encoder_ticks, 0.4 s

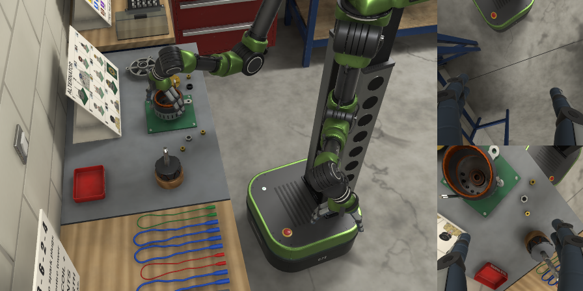R joints -15 20 101 -34 -102 -126, 580 -143 197, -3 4 -100, -62 79 5, 126, tips 0 -75 146, 12 74 147, -12 74 146. L joints 52 -14 124 -42 -106 -101, 198 481 100, 0 0 -100, -81 59 0, 126, tips 0 75 145, 12 -74 147, -12 -74 147. Torso joints 676. Base. Camera 798 1129 1439, -20 -62 -76, -94 34 -3
1878,2278,3199,1657,888,611,126,0,-75,146,12,74,147,-12,74,146,2635,1885,3458,1572,838,898,126,0,75,145,12,-74,147,-12,-74,147,676,0,0,2048

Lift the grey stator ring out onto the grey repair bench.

2021,2167,3306,1745,1007,431,126,0,-75,145,12,74,147,-12,74,146,2634,1885,3458,1572,838,898,126,0,75,145,12,-74,147,-12,-74,147,676,0,0,2048
